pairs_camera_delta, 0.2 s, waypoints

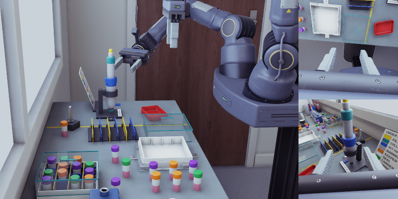R -96 -120 1457, -39 53 -76, -92 -15 36, 64. L 68 -171 1140, -2 94 33, -12 -33 94, 50. Base. Camera 528, 3 -94 -33

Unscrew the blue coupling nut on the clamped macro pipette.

R: position x=-6 y=+7 z=-10 grip=-8 | L: position x=+0 y=+0 z=+0 | base forward=+0 left=+0 turn_left=+0.0
